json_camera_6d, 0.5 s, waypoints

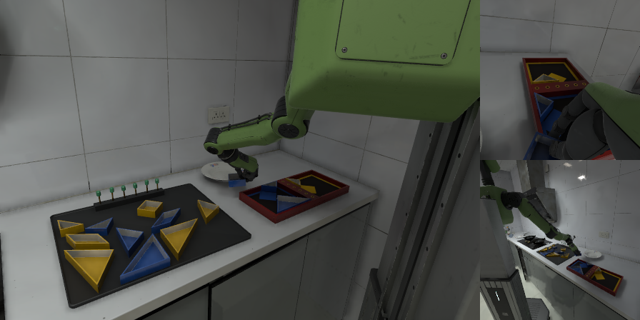R 20 65 1098, -5 70 72, 100 1 6, 0, tips 15 38 124, 23 52 125, 6 52 125, -10 43 56. Base. Camera 550, 6 -93 -36
{"arm": {"position": [0.020, 0.065, 1.098], "rotation": [-0.036, -0.717, 0.696, 0.998, 0.006, 0.058], "gripper": 0.000, "thumb": [0.015, 0.038, 0.124], "index": [0.023, 0.052, 0.125], "middle": [0.006, 0.052, 0.125], "ring": [-0.010, 0.043, 0.056]}, "base": [0.000, 0.000, 0.000]}

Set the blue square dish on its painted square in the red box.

{"arm": {"position": [0.018, 0.064, 1.097], "rotation": [-0.035, -0.717, 0.696, 0.998, 0.007, 0.058], "gripper": 0.000, "thumb": [0.017, 0.052, 0.119], "index": [0.022, 0.046, 0.122], "middle": [0.005, 0.046, 0.122], "ring": [-0.010, 0.043, 0.056]}, "base": [0.000, 0.000, -0.161]}
